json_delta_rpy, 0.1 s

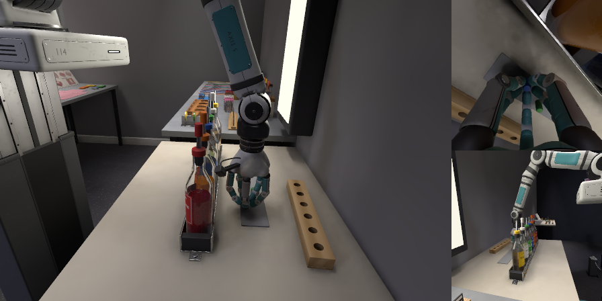R 588 19 31, 0 0 -100, 3 100 0, 18, tips 0 -16 147, 17 -6 147, 10 14 147, -10 14 147, -17 -5 147. Base. Camera 625 -525 401, -17 91 -39, 98 20 4

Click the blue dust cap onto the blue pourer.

{"arm": {"position": {"x": -0.6, "y": -0.1, "z": -2.9}, "grip": 0.06, "thumb": {"thumb_x": 0.0, "thumb_y": 3.4, "thumb_z": 0.1}, "index": {"index_x": -1.0, "index_y": 0.9, "index_z": 0.2}, "middle": {"middle_x": -2.0, "middle_y": -3.7, "middle_z": 0.2}, "ring": {"ring_x": 1.0, "ring_y": -2.7, "ring_z": 0.2}, "little": {"little_x": 4.0, "little_y": 1.0, "little_z": 0.2}}}
